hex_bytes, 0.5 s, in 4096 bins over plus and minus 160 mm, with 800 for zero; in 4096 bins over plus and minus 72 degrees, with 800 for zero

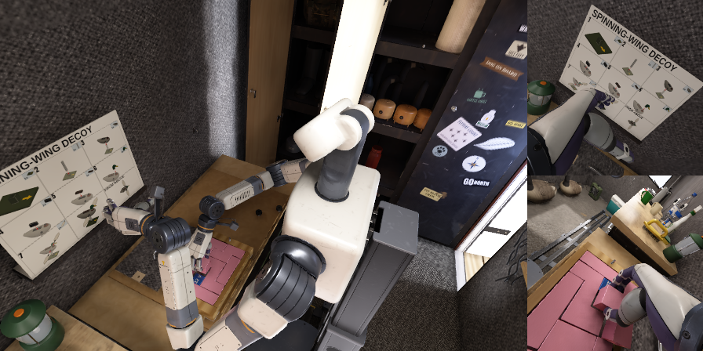R -162 975 628, 0 100 0, -41 0 -91, 35, tips 14 20 124, 24 70 125, 6 70 125, -10 43 56, -22 42 51. L -330 620 588, -25 36 90, 96 3 26, 96, tips 15 12 123, 21 -106 124, 4 -106 125, -13 -107 122, -28 -104 102. Base. Camera 1841, 4 65 76, 100 -7 0

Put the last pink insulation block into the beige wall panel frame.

7FE8028477E47D2806C8F800800800800800800800800800800800800800800800800800800800800800000800800800800800800800800800800800800800800800800800800
